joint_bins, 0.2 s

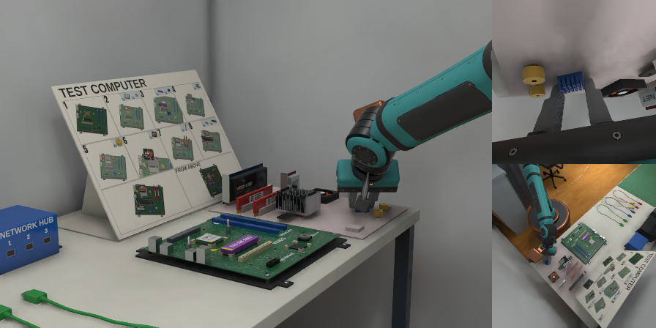R joints 1 3 112 -43 30 60, 795 -85 20, 61 -35 -71, 49 87 0, 27. Camera -272 720 388, 87 -45 -22, -46 -89 -1

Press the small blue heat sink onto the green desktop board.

128 127 126 131 131 124 0
